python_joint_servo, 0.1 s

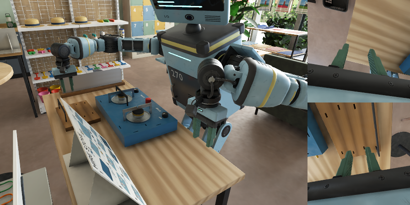R joints 108 41 -87 64 90 -93 -69, 600 -358 152, -1 1 -100, 100 2 -1, 30. L joints 142 83 -110 125 101 -100 45, 341 403 216, 0 1 -100, 6 -100 -1, 46. Torso joints 476. Base. Camera 745 779 614, -46 -76 -46, -86 52 0
right.servo_j([1.882, 0.720, -1.523, 1.113, 1.563, -1.631, -1.196])
right.gripper.move(0.030)
left.servo_j([2.470, 1.457, -1.919, 2.178, 1.764, -1.749, 0.789])
left.gripper.move(0.046)
torso.move(0.476)
base.move(0.000, 0.000, 0.000)

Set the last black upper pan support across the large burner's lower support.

right.servo_j([1.866, 0.604, -1.517, 0.860, 1.538, -1.604, -1.342])
left.servo_j([2.471, 1.457, -1.918, 2.180, 1.766, -1.751, 0.791])
